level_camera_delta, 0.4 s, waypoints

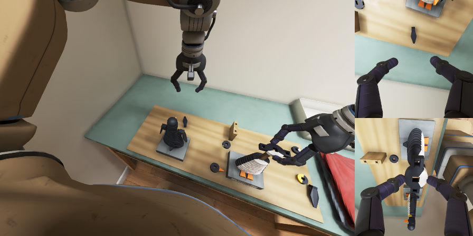R 297 337 147, -23 97 9, -33 1 -94, 36, tips 0 -23 146, 0 30 146. L 42 298 376, 0 99 12, -100 0 4, 57, tips 0 37 146, 0 -36 146. Base. Head 20 52. Camera 1358, 0 79 61, 100 0 0

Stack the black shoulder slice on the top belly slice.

R500517501500500500485t500515495i500477494 L500500500500500500501t500500500i500500500 B500500500 E499500
